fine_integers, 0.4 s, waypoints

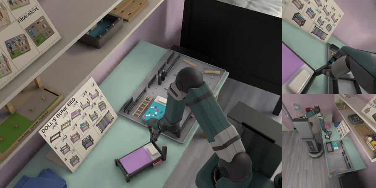R -48 -465 116, -2 -3 -100, -24 -97 4, 5, tips 16 33 124, 16 60 126, 7 45 63. Base. Camera 702 131 1508, -49 -44 -75, -66 75 -1
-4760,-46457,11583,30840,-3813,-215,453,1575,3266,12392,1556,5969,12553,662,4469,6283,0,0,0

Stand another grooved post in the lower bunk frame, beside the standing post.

-4745,-46429,11519,30920,-3821,-199,636,1569,3058,12393,1552,6191,12563,658,4476,6283,33,0,-2
